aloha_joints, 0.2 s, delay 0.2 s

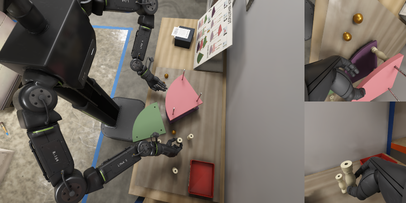R joints 34 58 -73 99 -18 -30 152, 541 -227 129, 43 64 -64, 83 -56 0, 9, tips 13 24 104, 13 52 105, 6 37 53, -9 35 47, -18 35 43. L joints 61 37 -126 116 -26 -62 -71, 429 62 132, 89 -46 6, -5 3 100, 35, tips 13 -16 104, 20 -63 105, 6 -64 105, -8 -33 56, -17 -33 50. Torso joints 925. Base. Camera 491 -308 941, -14 32 -94, 98 17 -8
[1.072, 0.638, -2.192, 2.021, -0.457, -1.080, -1.237, 0.44, 0.013, -0.016, 0.104, 0.020, -0.063, 0.105, 0.006, -0.064, 0.105, -0.008, -0.033, 0.056, -0.017, -0.033, 0.050, 0.590, 1.008, -1.274, 1.730, -0.314, -0.516, 2.659, 0.11, 0.013, 0.024, 0.104, 0.013, 0.052, 0.105, 0.006, 0.037, 0.053, -0.009, 0.035, 0.047, -0.018, 0.035, 0.043, 0.925, 0.000, 0.000, 0.000]

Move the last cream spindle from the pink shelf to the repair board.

[1.070, 0.638, -2.191, 2.019, -0.459, -1.080, -1.235, 0.44, 0.013, -0.015, 0.104, 0.020, -0.063, 0.106, 0.006, -0.063, 0.105, -0.009, -0.034, 0.056, -0.017, -0.033, 0.050, 0.301, 0.856, -0.937, 1.471, -0.477, -0.343, 2.627, 0.00, 0.014, 0.033, 0.101, 0.015, 0.043, 0.102, 0.006, 0.037, 0.053, -0.009, 0.035, 0.047, -0.018, 0.035, 0.042, 0.926, 0.000, 0.000, 0.000]
